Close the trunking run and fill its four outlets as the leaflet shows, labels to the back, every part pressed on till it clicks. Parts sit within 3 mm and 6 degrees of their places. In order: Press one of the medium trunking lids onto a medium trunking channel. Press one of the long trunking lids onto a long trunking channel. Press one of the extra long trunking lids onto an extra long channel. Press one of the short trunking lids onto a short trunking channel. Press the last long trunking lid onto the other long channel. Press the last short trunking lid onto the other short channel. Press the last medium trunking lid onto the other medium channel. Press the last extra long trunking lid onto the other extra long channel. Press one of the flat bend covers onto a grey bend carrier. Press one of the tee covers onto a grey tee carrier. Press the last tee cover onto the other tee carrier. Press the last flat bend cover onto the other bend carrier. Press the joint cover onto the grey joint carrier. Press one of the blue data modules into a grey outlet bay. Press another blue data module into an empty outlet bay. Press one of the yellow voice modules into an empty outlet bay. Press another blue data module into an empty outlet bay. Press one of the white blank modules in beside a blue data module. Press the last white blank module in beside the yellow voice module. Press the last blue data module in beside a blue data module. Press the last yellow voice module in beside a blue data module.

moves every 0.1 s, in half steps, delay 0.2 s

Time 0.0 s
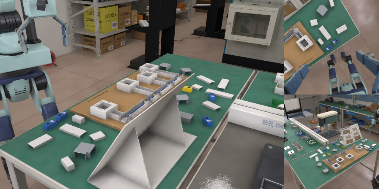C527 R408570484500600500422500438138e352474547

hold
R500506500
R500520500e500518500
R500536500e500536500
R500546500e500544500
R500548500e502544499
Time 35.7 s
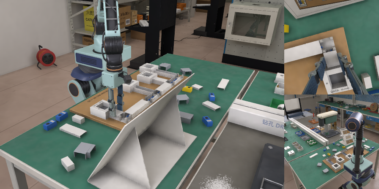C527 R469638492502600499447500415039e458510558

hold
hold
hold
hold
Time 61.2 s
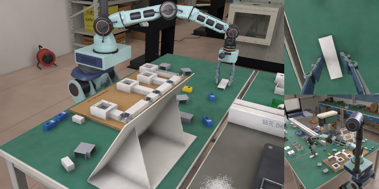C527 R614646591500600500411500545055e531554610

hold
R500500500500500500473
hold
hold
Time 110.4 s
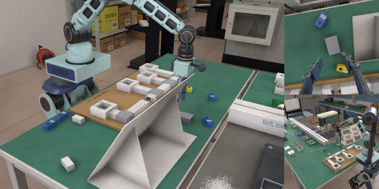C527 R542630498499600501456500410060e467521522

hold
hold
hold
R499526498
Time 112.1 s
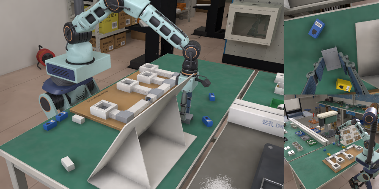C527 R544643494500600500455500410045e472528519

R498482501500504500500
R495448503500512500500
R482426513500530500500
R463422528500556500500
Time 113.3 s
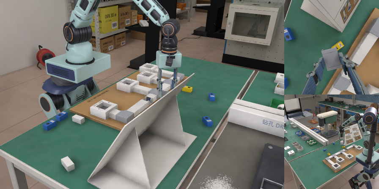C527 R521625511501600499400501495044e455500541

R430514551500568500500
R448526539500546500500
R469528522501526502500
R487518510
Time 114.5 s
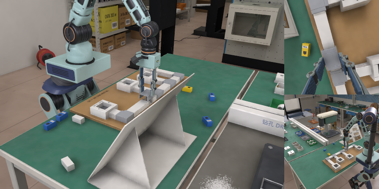C527 R503631525500600499415500552044e451495550

R500514500
R500510500
hold
hold
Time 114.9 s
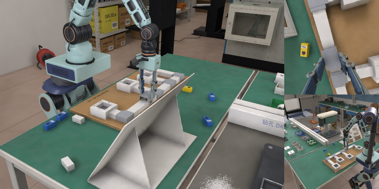C527 R503633525500600499415500552044e452496549

hold
R500516500
R500532500
R500536500
R500530500
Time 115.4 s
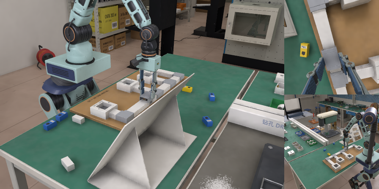C527 R503636525500600500415500552044e455497547

R500522500
R500520500500500500500
R500508500
R500496500
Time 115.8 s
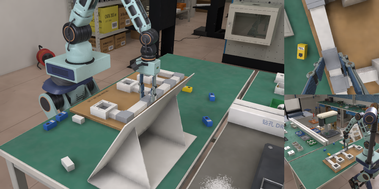C527 R503638525500600500415500552044e456498547

R500492500
hold
hold
R500492500500500500510
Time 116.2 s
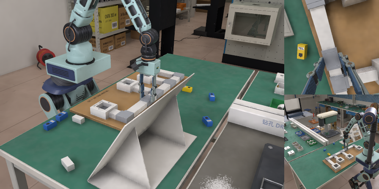C527 R503638525500600500415500552044e455498547

R500492500500500500509
hold
hold
R505488497
R514462492500496500500
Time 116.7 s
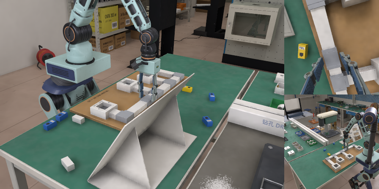C527 R504637525500600500415501552054e455497547

R540454477500488500500
R573468458500478500500e521520472
R599486443501468502500
R607496437501460502500
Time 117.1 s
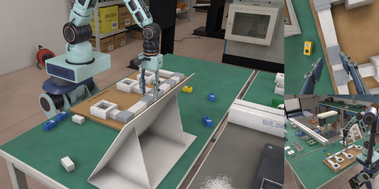C527 R510630521501600499412501547054e455498546

R606500439500458500500
R606500439499456498500
R610500439499454498500
R606502439499456498500
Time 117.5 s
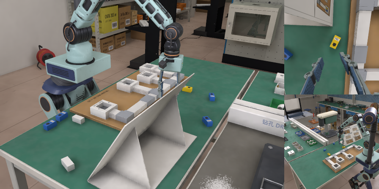C527 R533629508499600500402499519054e468511535

R604502440500460496500
R595502445498466497500
R587502450499472498500
R569512463499482498500
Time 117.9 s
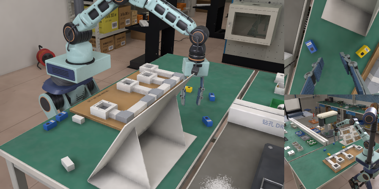C527 R555629495499600501401499488054e481531527

R547520473498490497500
R524512486
hold
hold
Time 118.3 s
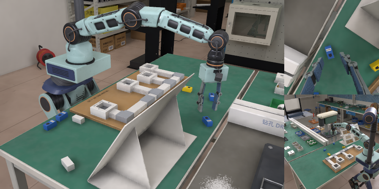C527 R567631488500600500403500475054e489550526

hold
R501500502500500500500
R500506500500500500490
R500530500
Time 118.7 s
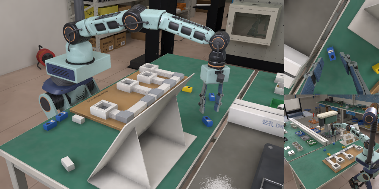C527 R568631487500600500403500475054e489549526

R499550498
R500550500
R500536500
R500518500
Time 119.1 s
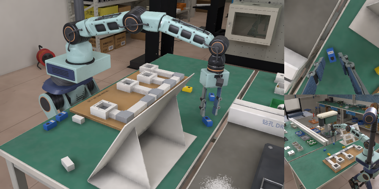C527 R568638487500600500403500475044e490552525

R500506500
hold
hold
R500498500500498500468
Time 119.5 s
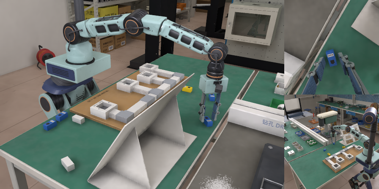C527 R568642487500600500403500475044e490553525

hold
R500500500500500500500
hold
hold
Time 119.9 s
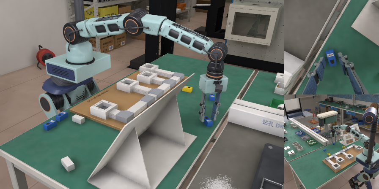C527 R568642487500600500403500475031e490553525

hold
R500492500
R499464503500498500500
R496434514500492500500
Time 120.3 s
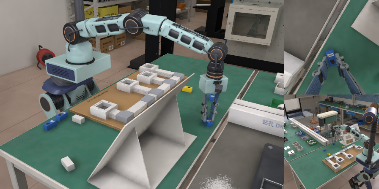C527 R568642487500600500403500475023e490553525

R488418544500482500500e475420512
R479426579501474502500e464400521
R470452605501466502500
R465482619501462502500
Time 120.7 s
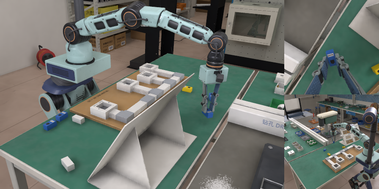C527 R566628494501600500406501466023e485537528

R463500625501460502500
R461500626501458502500
R457500626501458502500
R453500619501462502500
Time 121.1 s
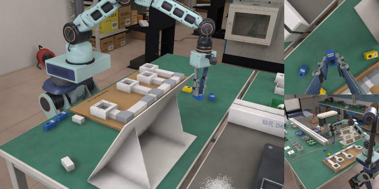C527 R559624520501600499420500441023e478519537

R447500616501464502500
R441500614503468501500
R436500613503476501500e468460532
R430500607501486502500e467464535
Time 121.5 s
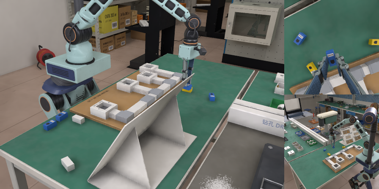C527 R548624546501600499440500420023e471508546

R423500604501494502500
R420498601501498502500
R415498597
R415500593
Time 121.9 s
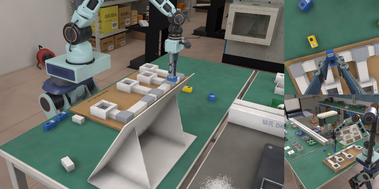C527 R532624569501600499448500415023e462499556

R413500594
R420502585
R437508566
R457514545
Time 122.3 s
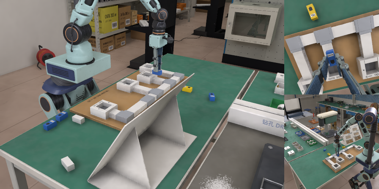C527 R514624590501600499448500415023e453493566

R481510523
hold
hold
hold
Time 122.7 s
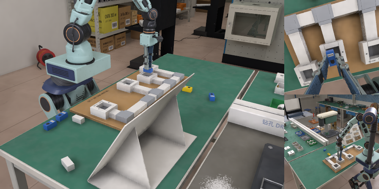C527 R506626598500600500448500415023e453493568

hold
hold
R504506502
R505512504500502500500
R504520502
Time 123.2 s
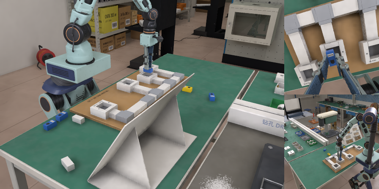C527 R506627598500600500448500415023e453493568

R500526500
R500528500
R500526500
R500524500
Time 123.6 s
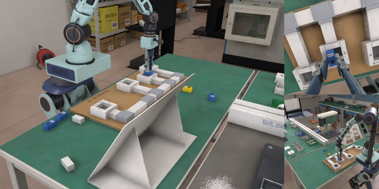C527 R507632599500600500447500415023e458495569

R500522500
R500520500
R500518500500500500500
R500508500
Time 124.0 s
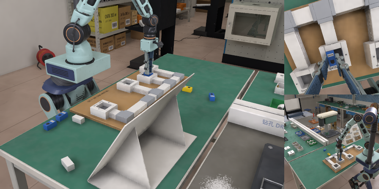C527 R507634599500600500447500415023e460496569

R499498498
R500496500
hold
hold
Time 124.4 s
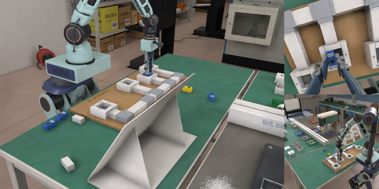C527 R507634599500600500447500415023e459496569

R500496500500500500521
hold
hold
hold
hold
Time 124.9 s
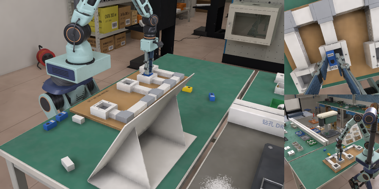C527 R507633599500600500447500415036e459496569

hold
R508492493500502500500e498500489
R527476482500506500500e495498482
R555474464500514500500e507504480
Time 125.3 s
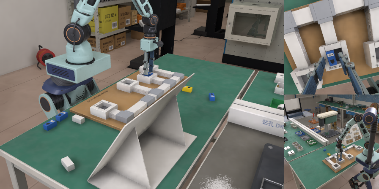C527 R507633599500600500447500415044e459496568

R583486448500526500500e530518476
R603496434500538500500
R608500431500544500500
R608500431500546500500
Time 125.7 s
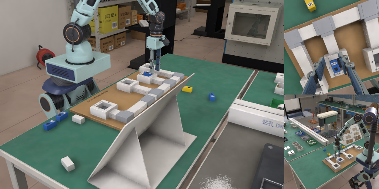C527 R521629590500600500435500424044e464499563

R610502430499550498500
R611502427499552498500
R608500431499552498500
R608500431499550498500
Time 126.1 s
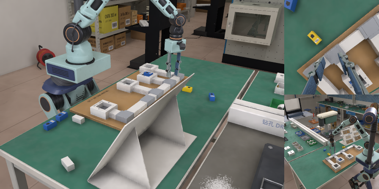C527 R545629574499600500412500452044e476509559

R610502430499548498500e560574484
R608502431499544498500e560584484
R601502435498540497500e558590488
R588504445498532497500
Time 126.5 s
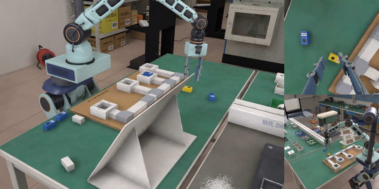C527 R568629559499600500401499488044e490526556

R569512456499522498500
R549518472499512498500
R525512488
hold
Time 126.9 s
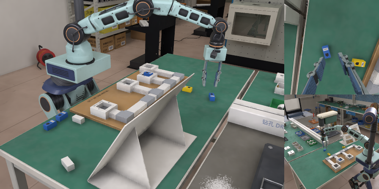C527 R585631548499600501400499509044e500547555

hold
R500502500
R500508500
R498530497
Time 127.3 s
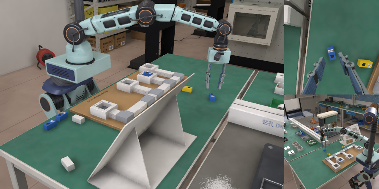C527 R587631547500600500400500510044e500548555

R496548498
R497548499
R500534500
R500516500
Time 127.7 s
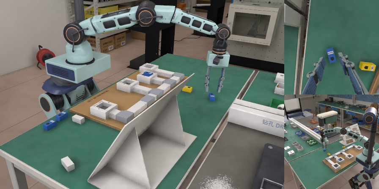C527 R586639546500600500400500509044e501550555

hold
hold
R500500500
R500500500500500500468
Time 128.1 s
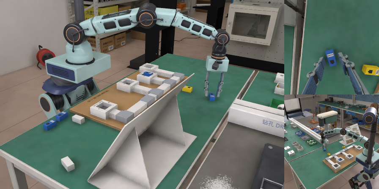C527 R586642546500600500400500509044e501551554

R500500500
hold
hold
hold
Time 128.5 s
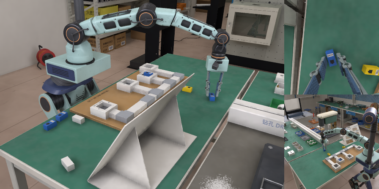C527 R586642546500600500400500509023e501551554

hold
hold
R499474503500496500500
R497440506500488500500
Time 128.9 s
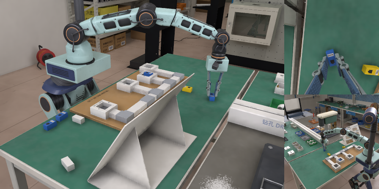C527 R586642546500600500400500509023e501551554

R485420534500468500500
R469422571500446500500
R456446601500432500500
R449474617501422502500
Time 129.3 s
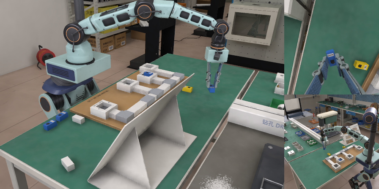C527 R583627554501600500401501486023e497538557

R444496620499420503500
R440500617501420502500e473454522
R429500614501430502500e471454519
R420500610501442502500e469454522
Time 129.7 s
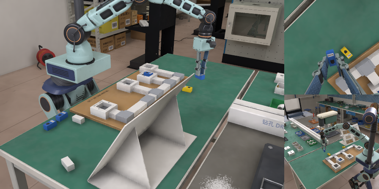C527 R571624580501600499426500433023e490524563

R413500605501464502500e463454528
R405498600e459454533
R399498593
R397500589
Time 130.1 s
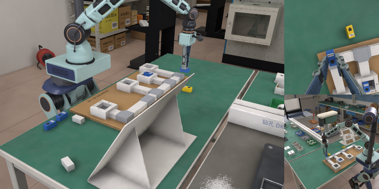C527 R553624603501600499448500414023e482513570

R411500574
R430500559
R457500534
R482500513
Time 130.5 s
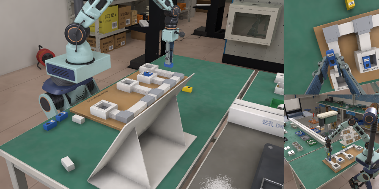C527 R533624619501600500448500415023e473506577

hold
R502500499
hold
hold
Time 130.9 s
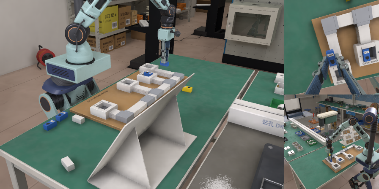C527 R531624621500600500448500415023e473505578

B498500500
B488500500
B472499500
B458498500
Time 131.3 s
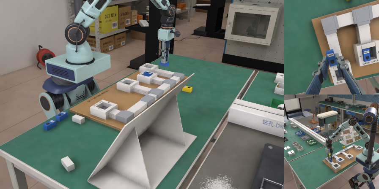C527 R530625622500600500448500415023e471505578

R497498502 B452497499
B454498499
B465498500
B481499500
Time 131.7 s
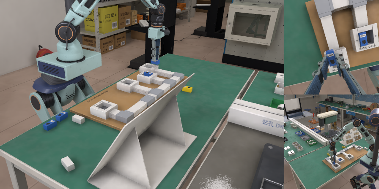C527 R513624631500600500448500415023e454505588

hold
hold
hold
hold
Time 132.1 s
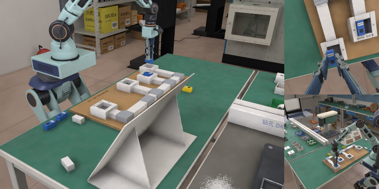C527 R509624633500600500447500415023e450505590

hold
R500502500
R503512498
R505522497
R503528498
